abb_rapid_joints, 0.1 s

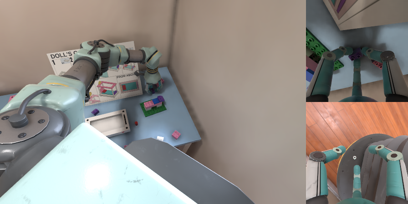R joints -9 14 -50 29 -142 49 94, -93 -237 426, -54 12 -84, 23 97 -1, 60, tips 0 -38 147, 33 19 147, -33 19 147. L joints 69 42 -95 63 -118 78 56, 559 366 800, 0 0 -100, 57 82 0, 25, tips 0 21 147, 17 -10 147, -18 -10 147. Torso joints 434. Base. Head 34 54. Camera 85 42 1460, 49 33 -81, 56 -83 0
T_ROB_R: MoveAbsJ [-8.9,14.2,-49.8,29.5,-141.8,49.0,94.0], vmax, fine, tool0;
T_ROB_R: g_MoveTo 59.9;
T_ROB_R: Set_thumb [0.0,-37.6,146.8];
T_ROB_R: Set_index [33.0,19.0,146.8];
T_ROB_R: Set_middle [-33.0,19.0,146.8];
T_ROB_L: MoveAbsJ [69.4,41.7,-95.3,62.8,-117.5,78.2,56.1], vmax, fine, tool0;
T_ROB_L: g_MoveTo 25.1;
T_ROB_L: Set_thumb [0.0,21.2,146.7];
T_ROB_L: Set_index [17.1,-10.0,147.0];
T_ROB_L: Set_middle [-17.8,-10.3,146.7];
Set_torso [434.1];
Set_base [0.0,0.0,0.0];
Set_head [34.0,53.8];

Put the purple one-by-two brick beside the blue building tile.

T_ROB_R: g_MoveTo 60.2;
T_ROB_R: Set_thumb [0.0,-38.1,146.7];
T_ROB_R: Set_index [33.1,18.6,146.9];
T_ROB_R: Set_middle [-33.1,18.6,146.9];
T_ROB_L: g_MoveTo 17.5;
T_ROB_L: Set_thumb [0.0,16.3,146.7];
T_ROB_L: Set_index [13.4,-7.7,146.9];
T_ROB_L: Set_middle [-14.3,-8.4,146.5];
Set_base [-0.1,0.0,0.0];
